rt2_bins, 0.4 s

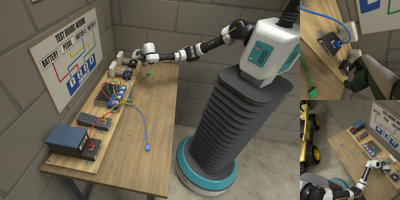R 387 -660 111, -44 -42 -79, 74 -67 -6, 20, tips 15 22 124, 15 71 126, 6 44 74, -10 40 66, -22 39 59. Base. Camera 920 361 782, -40 -61 -68, -87 50 6

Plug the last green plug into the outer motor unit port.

0 115 173 98 110 132 67 202 128 128 128 128 128 128 128 128 128 128 128 128 128 128 128 128 128 128
